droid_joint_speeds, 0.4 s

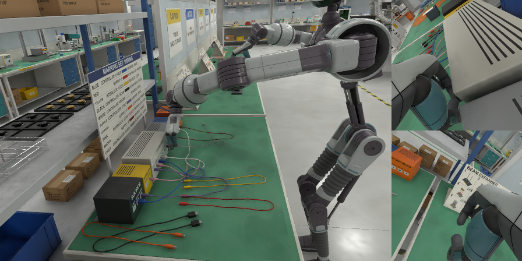R joints 135 106 -107 134 67 -72 41, 474 -497 312, 0 0 -100, 99 -17 0, 10, tips 25 36 133, 26 80 135, 9 54 93. L joints 104 16 -114 65 76 -97 148, 811 155 43, 0 0 -100, 12 -99 0, 0, tips 21 -49 133, 27 -67 136, 9 -55 81. Torso joints 510. Base. Camera 501 1360 675, 14 -90 -40, -99 -13 -5

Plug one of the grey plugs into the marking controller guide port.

[0.00, 0.01, 0.00, 0.01, 0.00, 0.00, 0.00, 0.91, 0.000, 0.000, 0.000, 0.000, 0.000, 0.000, 0.000, 0.000, 0.000, 0.01, 0.04, 0.01, 0.10, 0.00, -0.02, 0.06, 1.00, 0.002, -0.005, -0.005, 0.002, 0.006, -0.006, 0.000, 0.000, 0.000, 0.000, 0.000, 0.000, 0.000]
